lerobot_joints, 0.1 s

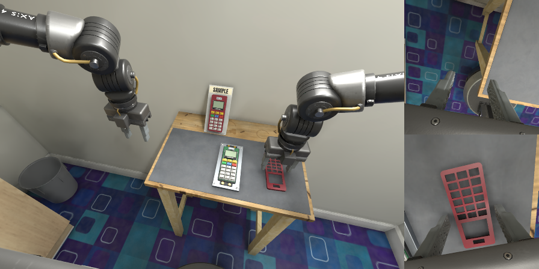R joints 106 21 -120 109 -62 7 -6, 493 -172 27, 0 0 -100, 2 -100 0, 70. L joints 121 36 -126 116 -65 16 -19, 482 282 110, 0 0 -100, -6 -100 0, 52. Torso joints 608. Base. Camera 129 13 541, 67 11 -73, 17 -99 0
{"right_j1.pos": 105.9, "right_j2.pos": 21.3, "right_j3.pos": -120.3, "right_j4.pos": 108.5, "right_j5.pos": -62.4, "right_j6.pos": 6.6, "right_j7.pos": -6.4, "right_grip.pos": 64, "left_j1.pos": 121.3, "left_j2.pos": 36.2, "left_j3.pos": -126.2, "left_j4.pos": 115.5, "left_j5.pos": -64.7, "left_j6.pos": 15.6, "left_j7.pos": -18.6, "left_grip.pos": 47, "t1.pos": 607.6, "forward.pos": 0.0, "left.pos": 0.0, "turn_left.pos": 0.0}

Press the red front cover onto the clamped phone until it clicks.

{"right_j1.pos": 105.1, "right_j2.pos": 21.2, "right_j3.pos": -120.5, "right_j4.pos": 108.0, "right_j5.pos": -62.1, "right_j6.pos": 6.1, "right_j7.pos": -6.3, "right_grip.pos": 64, "left_j1.pos": 121.2, "left_j2.pos": 36.2, "left_j3.pos": -126.2, "left_j4.pos": 115.5, "left_j5.pos": -64.6, "left_j6.pos": 15.6, "left_j7.pos": -18.6, "left_grip.pos": 47, "t1.pos": 607.6, "forward.pos": 0.2, "left.pos": 0.0, "turn_left.pos": 0.0}
